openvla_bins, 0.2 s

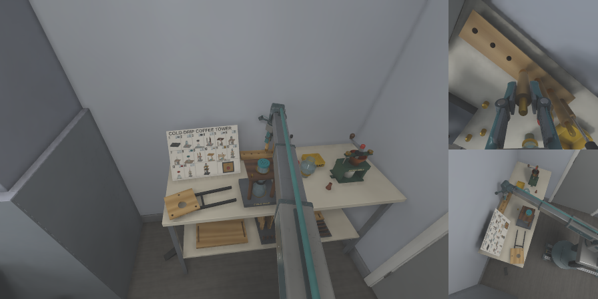R 285 -63 1296, -7 72 69, 69 -46 56, 21. Camera 921, 0 -77 -64

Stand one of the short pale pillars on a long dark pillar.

123 122 105 128 128 128 30
